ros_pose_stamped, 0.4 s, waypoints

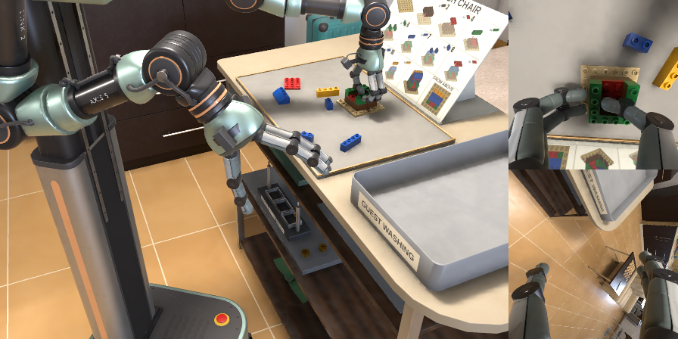R 419 -241 243, 63 -1 -77, 77 9 63, 126, tips 0 -75 146, 12 74 147, -12 74 147. L 497 426 49, 0 0 -100, -62 78 0, 18, tips 0 19 129, 12 -16 130, -12 -16 130. Base. Camera 551 -833 712, -23 78 -59, 96 26 -3
right_pose: {position: {x: 0.4187, y: -0.2409, z: 0.2431}, orientation: {x: 0.637, y: 0.694, z: 0.225, w: 0.250}}
right_gripper: {position: 0.1261}
right_thumb: {thumb_x: 0.0000, thumb_y: -0.0749, thumb_z: 0.1456}
right_index: {index_x: 0.0115, index_y: 0.0737, index_z: 0.1467}
right_middle: {middle_x: -0.0115, middle_y: 0.0737, middle_z: 0.1467}
left_pose: {position: {x: 0.4973, y: 0.4258, z: 0.0488}, orientation: {x: 0.331, y: -0.944, z: -0.002, w: 0.001}}
left_gripper: {position: 0.0180}
left_thumb: {thumb_x: 0.0000, thumb_y: 0.0190, thumb_z: 0.1293}
left_index: {index_x: 0.0115, index_y: -0.0161, index_z: 0.1304}
left_middle: {middle_x: -0.0115, middle_y: -0.0160, middle_z: 0.1302}
base: {forward: 0.0000, left: 0.0000, turn_left: 0.000}

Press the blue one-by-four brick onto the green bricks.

right_pose: {position: {x: 0.4185, y: -0.2409, z: 0.2431}, orientation: {x: 0.637, y: 0.694, z: 0.225, w: 0.250}}
right_index: {index_x: 0.0115, index_y: 0.0736, index_z: 0.1468}
right_middle: {middle_x: -0.0115, middle_y: 0.0736, middle_z: 0.1468}
left_pose: {position: {x: 0.4971, y: 0.4195, z: 0.0639}, orientation: {x: 0.335, y: -0.942, z: -0.002, w: 0.001}}
left_gripper: {position: 0.0191}
left_thumb: {thumb_x: 0.0000, thumb_y: 0.0188, thumb_z: 0.1295}
left_index: {index_x: 0.0115, index_y: -0.0172, index_z: 0.1304}
left_middle: {middle_x: -0.0115, middle_y: -0.0171, middle_z: 0.1302}
base: {forward: -0.0002, left: 0.0000, turn_left: 0.000}
